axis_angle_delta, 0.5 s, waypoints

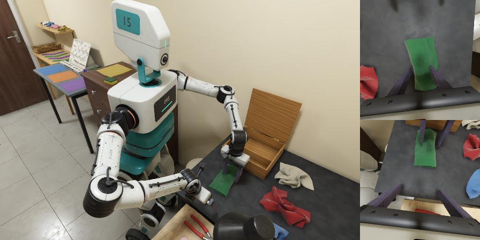R 401 -163 56, 13 39 -91, 95 -30 0, 128. L 485 39 40, 0 0 -100, -96 27 0, 65. Base. Camera 543 -703 883, -35 74 -58, 91 42 0

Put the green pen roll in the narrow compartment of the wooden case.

left position: -0.6 0.1 -0.2; rotation: 0.17 0.24 -0.96 0.1; gripper: 8.2
base: 0.0 0.0 0.0
